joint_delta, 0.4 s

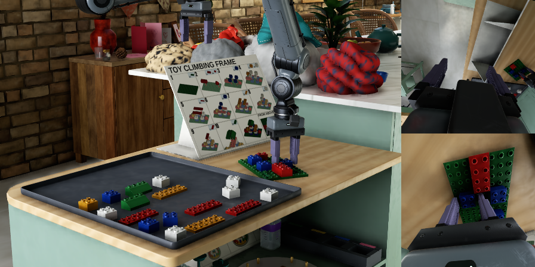R joints 41 32 -94 48 -39 -10 41, 406 -345 28, 0 0 -100, -87 48 0, 46. L joints 23 -6 -13 82 1 -106 13, 546 118 326, 0 0 -100, 0 -100 0, 94. Torso joints 683. Base. Camera -1076 -1389 540, 72 66 -24, 68 -74 0

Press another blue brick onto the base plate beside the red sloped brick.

R507524506544488482511503 B500500500
